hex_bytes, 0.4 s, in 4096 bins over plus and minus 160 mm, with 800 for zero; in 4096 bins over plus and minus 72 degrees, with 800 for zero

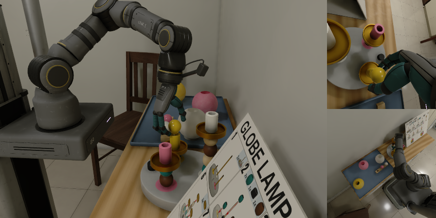R 23 277 571, 36 90 25, -74 44 -51, 44, tips 13 11 104, 18 68 105, 3 68 106. Base. Camera 410, -1 38 93, 100 3 0

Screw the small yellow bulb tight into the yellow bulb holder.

8137EB80A7F65A03167307F27F8800800800800800800800800800800
